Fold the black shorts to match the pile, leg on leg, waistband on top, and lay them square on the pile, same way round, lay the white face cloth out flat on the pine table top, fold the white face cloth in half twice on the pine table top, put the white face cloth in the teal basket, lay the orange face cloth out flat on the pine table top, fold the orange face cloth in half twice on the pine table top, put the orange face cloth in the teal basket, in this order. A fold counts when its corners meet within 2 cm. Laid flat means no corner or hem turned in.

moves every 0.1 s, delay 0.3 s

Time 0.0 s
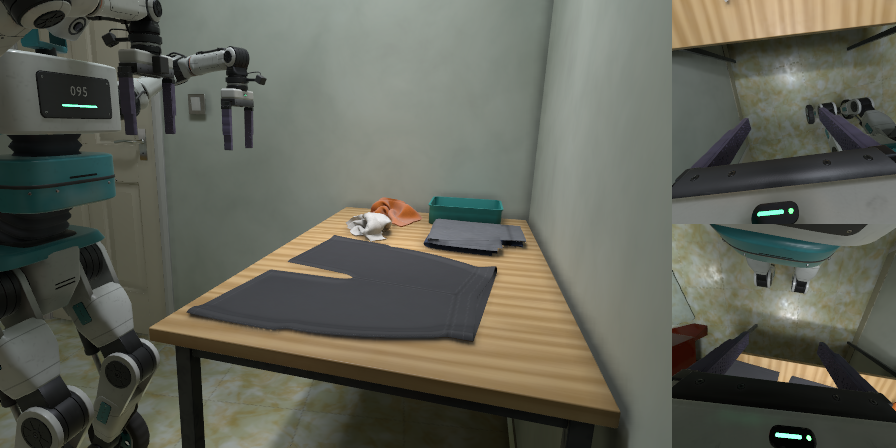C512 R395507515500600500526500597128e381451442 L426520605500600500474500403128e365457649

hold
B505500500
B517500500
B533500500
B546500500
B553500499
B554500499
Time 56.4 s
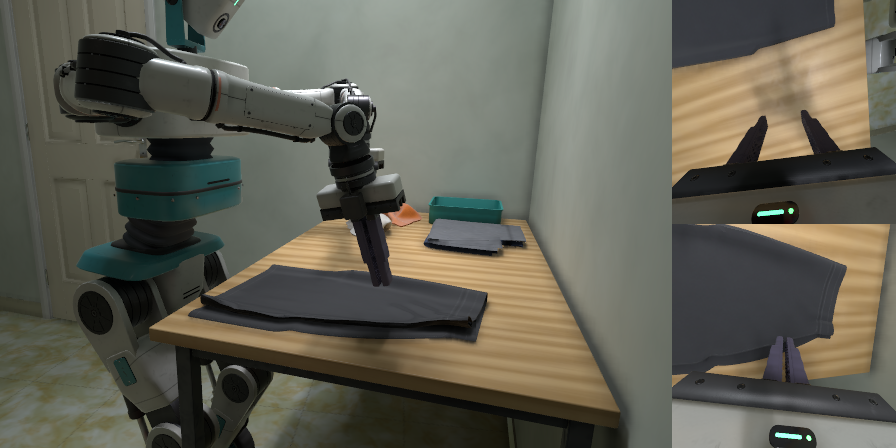C512 R519564428527596509589478459006e436487387 L514558524500600500409500542063e507480598

R457501511501500505500
R458501512502500505506
R458503512502500505500
R458504513502500504500
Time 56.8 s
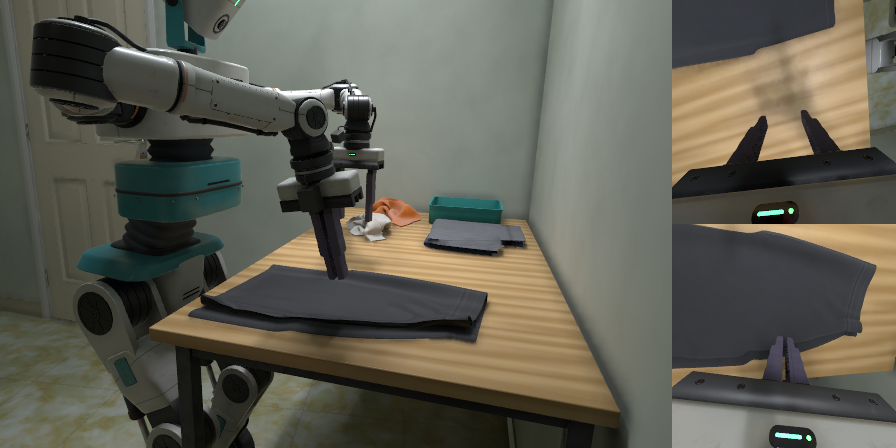C512 R501563433521597509590484459006e427484383 L514558524500600500409500542063e507480598

R459505514502500504500e484501494
R459505515502500504505e487499496
R460506516502500504500
R461508516502500504500
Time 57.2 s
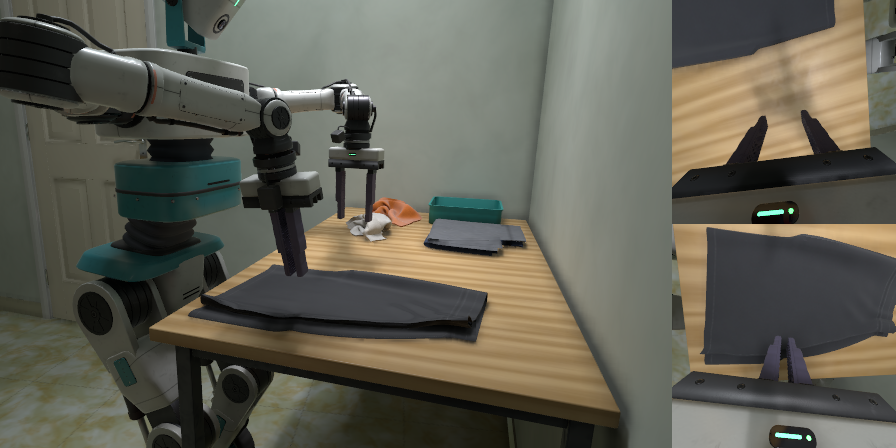C512 R482564439516598512590490458012e419485379 L514558524500600500409500542063e507480598

R466508514502500504500
R471507512501500503500
R478506509501500502500
R485504507501500502503
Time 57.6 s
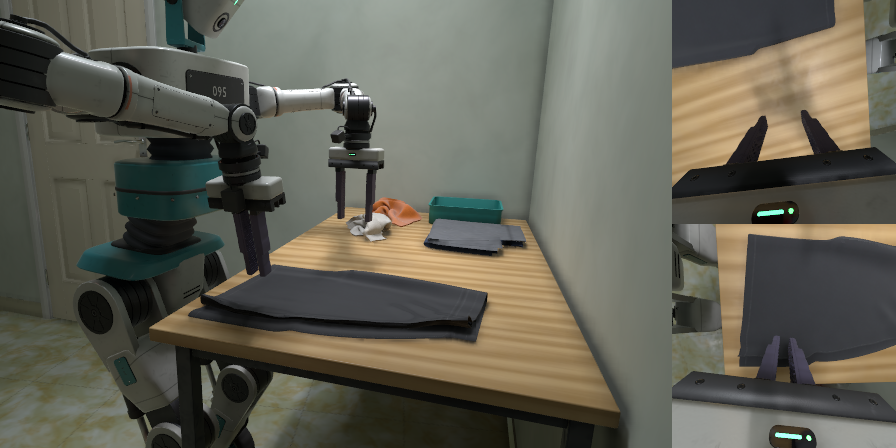C512 R465566446511598514591496458017e413486377 L514558524500600500409500542063e507480598

R493502504
hold
hold
hold
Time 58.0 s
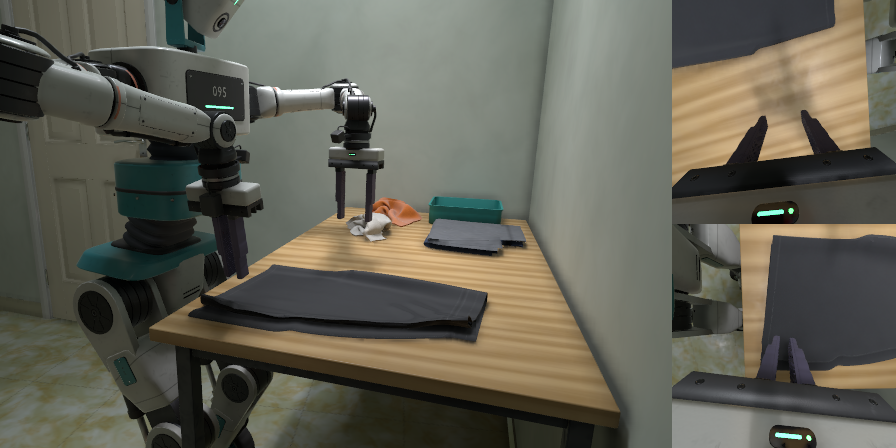C512 R455569450508598516590499457017e411488377 L514558524500600500409500542063e507480598

hold
hold
R502500499500500500506
R504501499500500500521
R507502499
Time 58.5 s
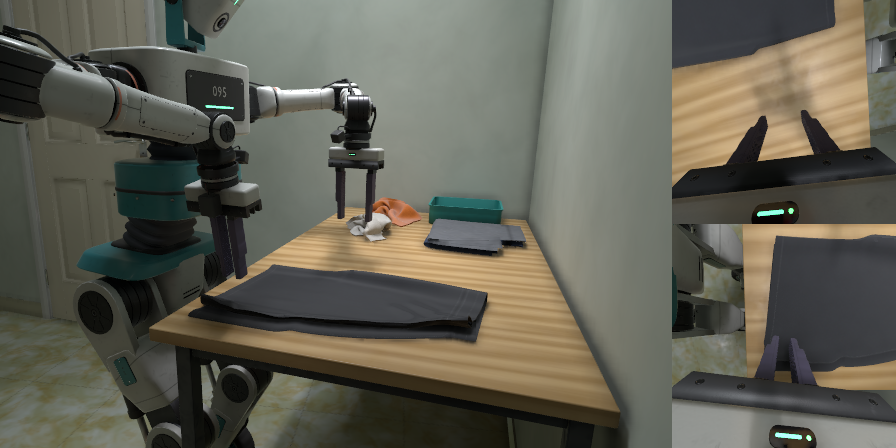C512 R455569450507598516591500458020e411488377 L514558524500600500409500542063e507480598

R509502499500500500523
R511503499
R513505499500500500530e510497502
R513507499e510498503
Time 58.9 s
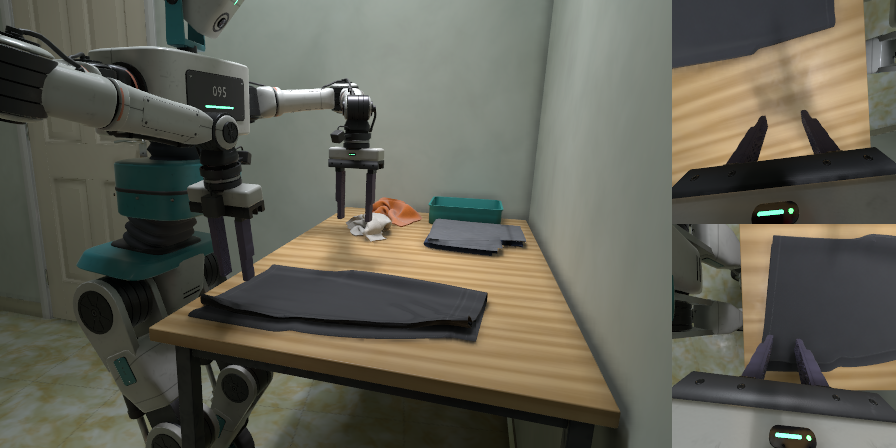C512 R456570450507598516591500458041e412488377 L514558524500600500409500542063e507480598

R512507499500500500540
R510509499500500500535
R508511499500500500515
R505513499
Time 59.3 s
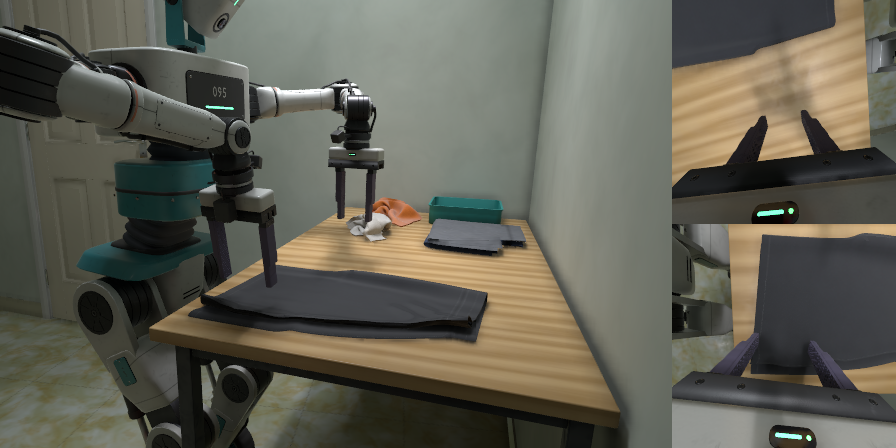C512 R462572449507598516591500458092e416488378 L514558524500600500409500542063e507480598

R503514499
R501512499
R500511500
R500508500
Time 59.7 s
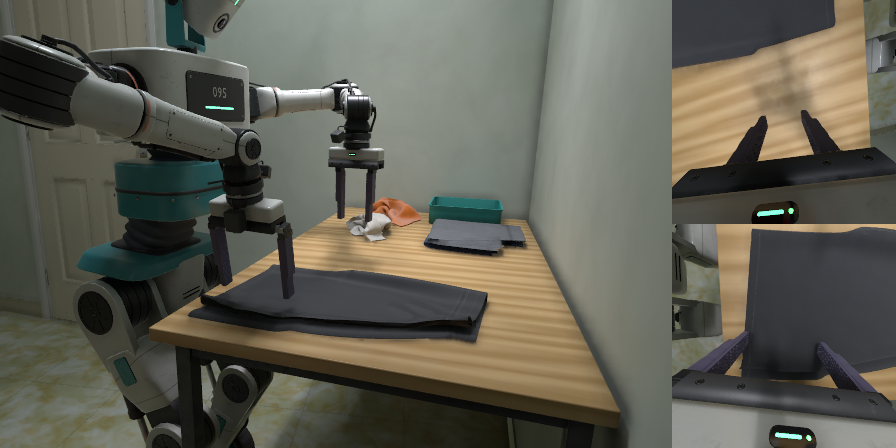C512 R465576449507599516591501458128e419490379 L514557524500600500409500543063e507480598

R500505499
R500503498
R499501497
R497500494
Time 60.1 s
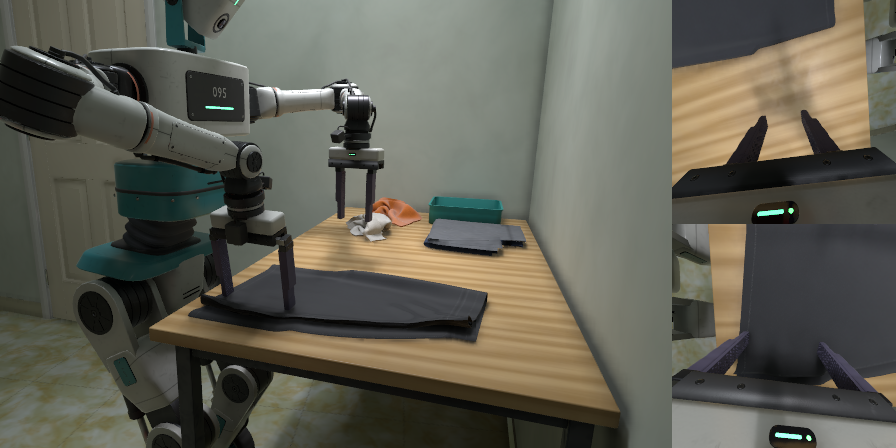C512 R465581449507598516591501458128e420492379 L514558524500600500409500542063e507480598

R496500492
R495500491
R495500490
R495500489
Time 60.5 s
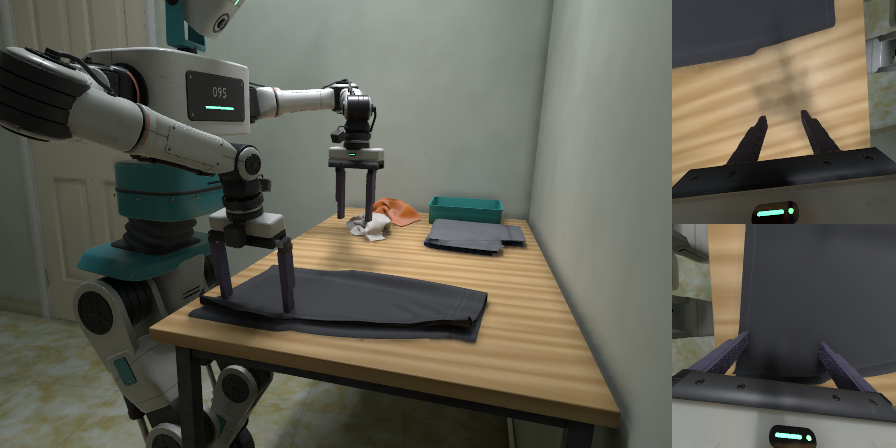C512 R465582447507598516591500458128e418493379 L514558524500600500409500542063e507480598

R495500488
R495500488
R495501488
R495501489
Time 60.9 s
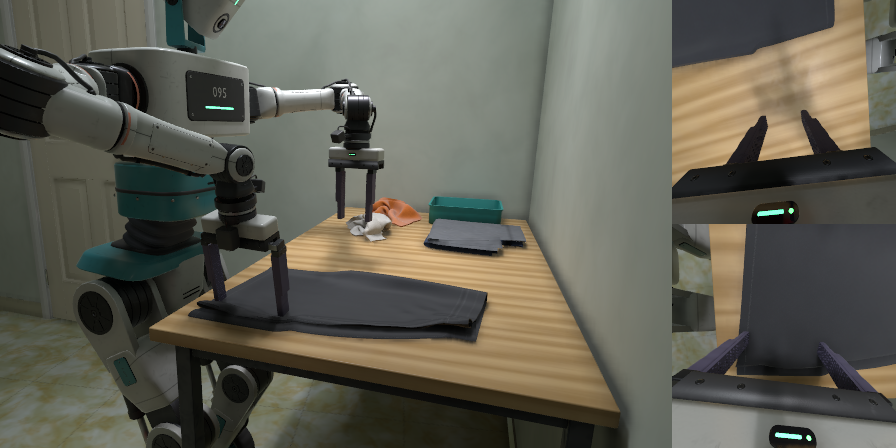C512 R463582443507598516591500458128e412492377 L514558524500600500409500542063e507480598

R495500489
R495500490
R496500491
R497500493
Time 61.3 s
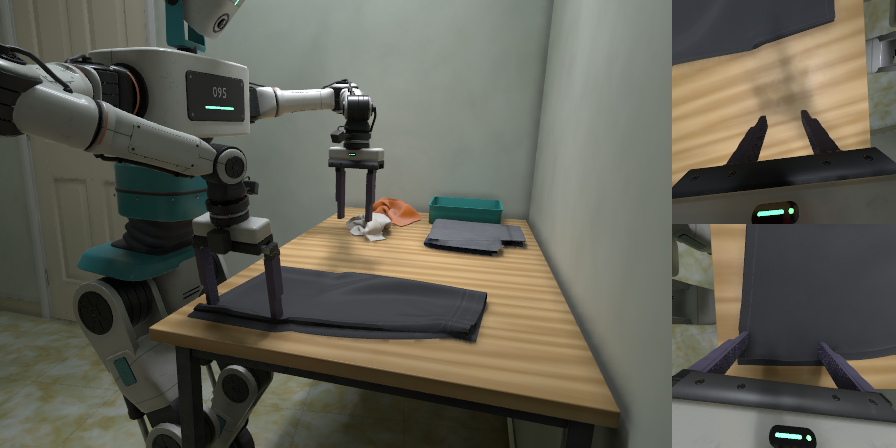C512 R461582438507598516591500458128e406492376 L514558524500600500409500542063e507480598

R498500495
hold
hold
hold
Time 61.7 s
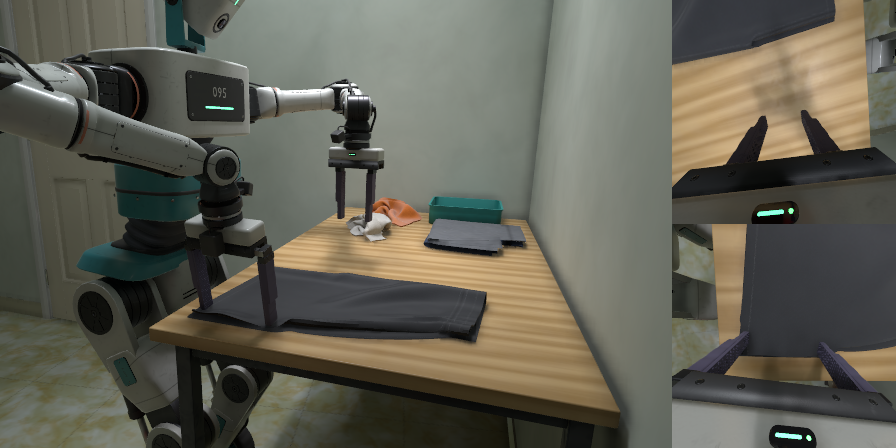C512 R459582434507598516591500458128e402491375 L514558524500600500409500542063e507480598

R500501500
R500503500
R500504500
R500504500
R500505500
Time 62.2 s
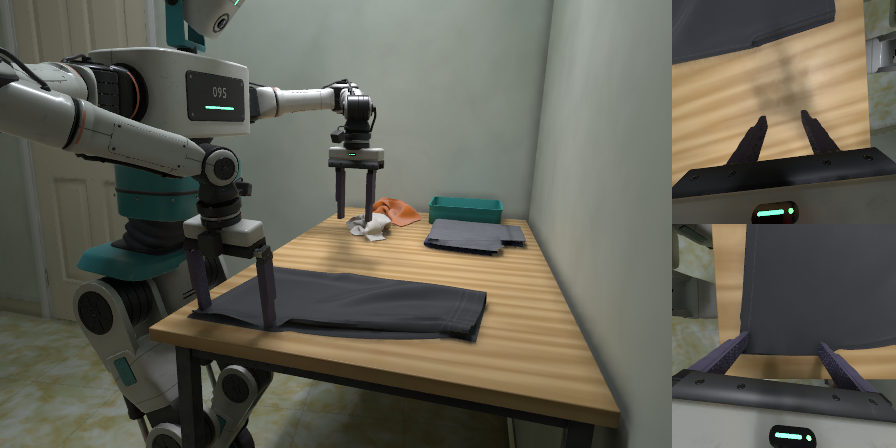C512 R459582434507598516591500458128e401491375 L514558524500600500409500542063e507480598

R500506500
R500500500
hold
hold
hold
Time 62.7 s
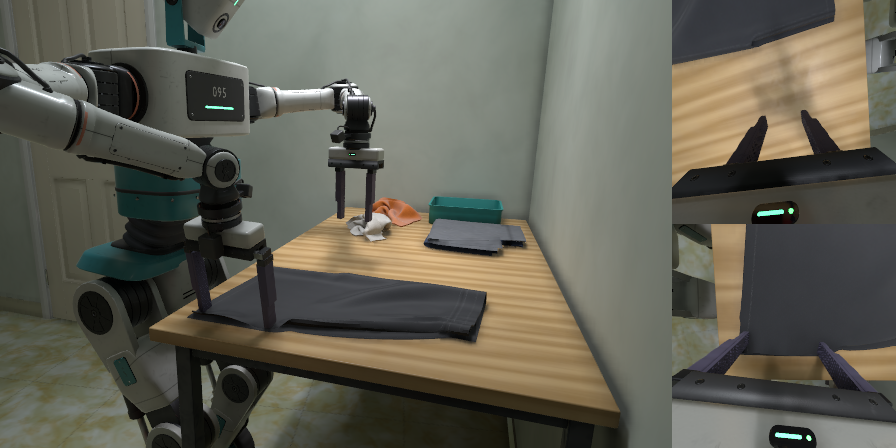C512 R459582434506599516591501458128e402492375 L514557524500600500409500542063e507480598

hold
hold
R500497500500500499497 L500500496
R500493500499500499494 L499500491
R500489499499500500500 L498501484500499500500
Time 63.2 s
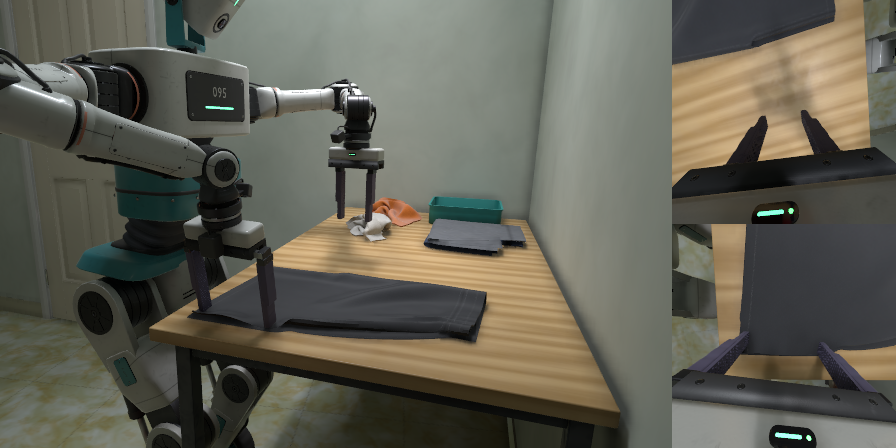C512 R459582434507599516591501458128e401492375 L514558524500600500409500542063e507480598

R501485500499500501490 L498502479500499500497
R501483500498500501500 L498502475500499500500
R501483500498500501491 L498502471
R503487500498500501500 L498503469499499500500
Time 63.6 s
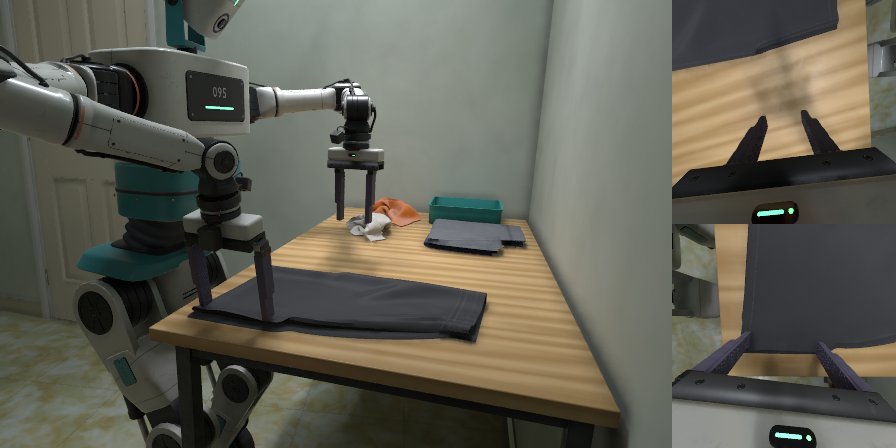C512 R458579434507599515591500458114e401491375 L513558519500600500409500542063e509480594

R506492500497499501489 L497504469
R512494501496499501500 L497505470e506500470
R518494502496500502488 L498505470e504498470
R522495501497500502500 L498506470
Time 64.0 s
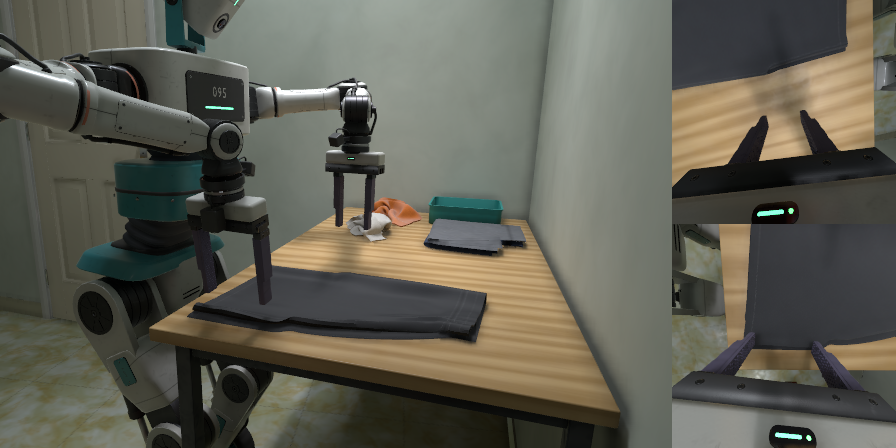C512 R459572434505599512591500458096e402489375 L512559506499600500409499540060e513481582

R524497501497499502487e529495508 L498507470
R528496500496499501500 L497507470
R529498499496499501491 L496510472
R529500497497499501500 L496513473
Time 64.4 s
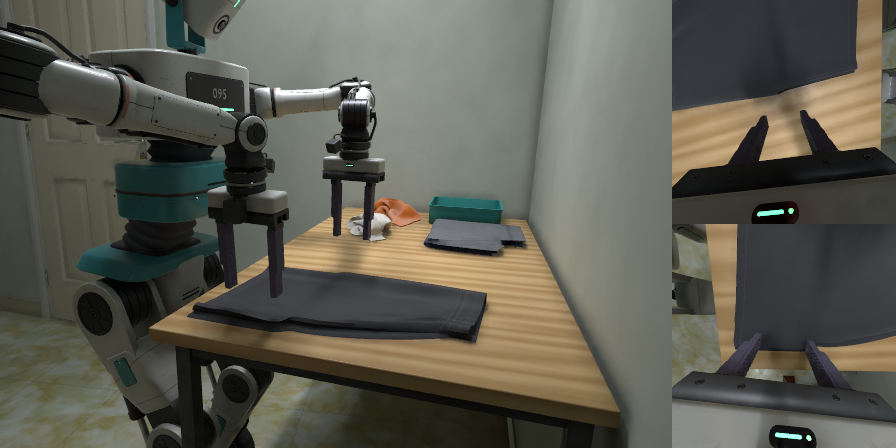C512 R468570434502600507591500458073e413487377 L511562493500600500409499540060e515481568

R528502496497499501500 L496515475
R524507495 L496517481
R519511495 L497518487
R513511497 L498515492
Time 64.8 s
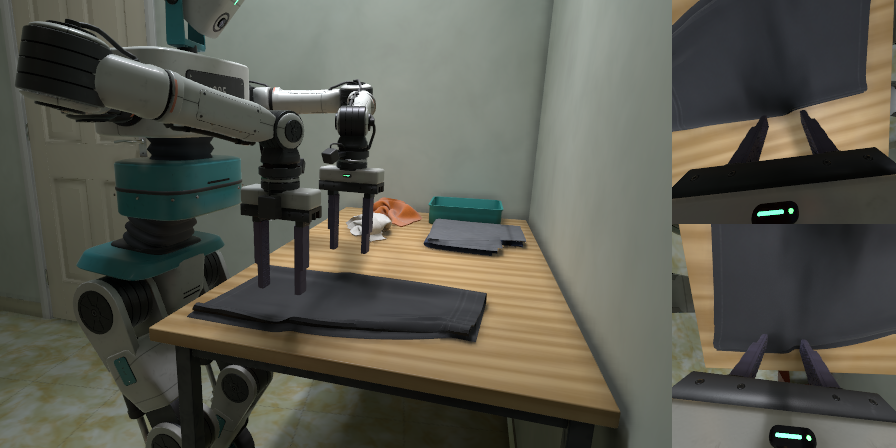C512 R480569433500600501592501460061e425485382 L509566481499600500409499541060e514484556

R508508498 L499510495
R504503499
L500501500
R500500500
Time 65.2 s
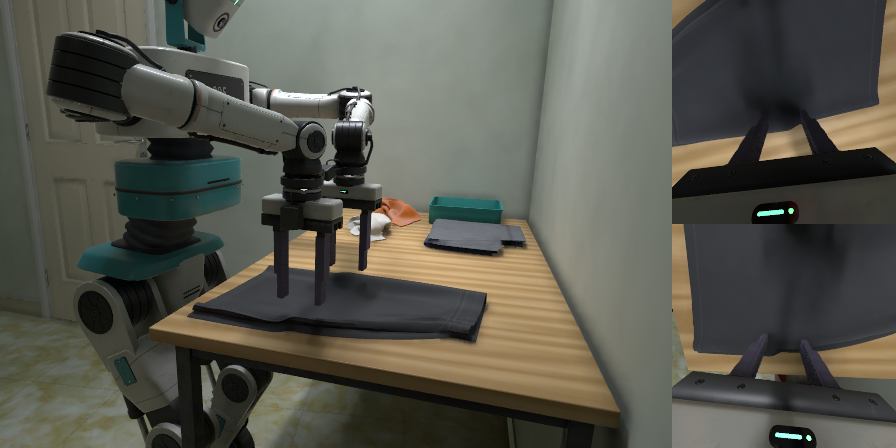C512 R487574431499600500592501460061e432487385 L508573476500600500409500541060e513489549

L500500500
hold
R500502500 L500502500
R500504501 L500504500
R501506501 L500506500
R501508501 L500508500
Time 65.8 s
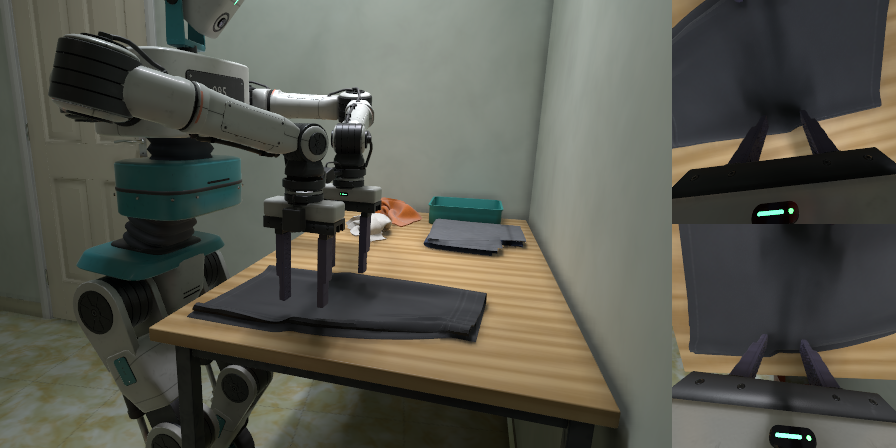C512 R488574431500600500592500460061e432488385 L508574475500600500409500541060e513489548

R500510501 L500510500
R501511502 L499511500
R501511502 L499511500
R500510501 L500510500
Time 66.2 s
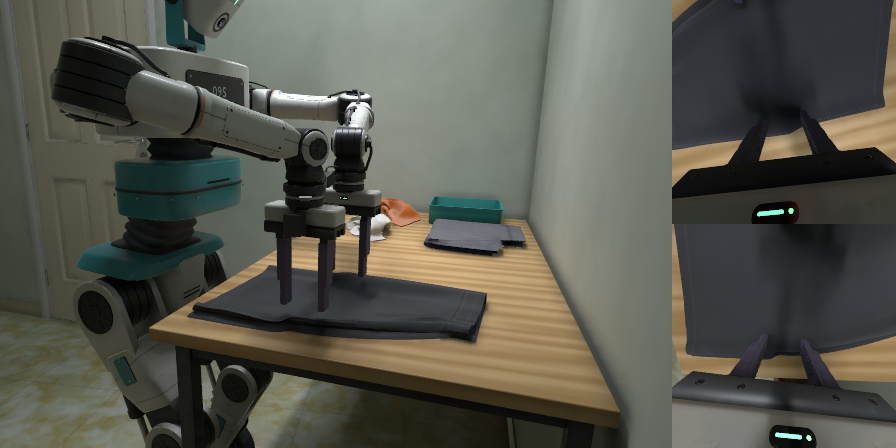C512 R488577432500600500592500460061e433489385 L508576475500600500409500541060e513491548

R500507501 L500507500
R501504501 L500504500
L501502500
R500501500
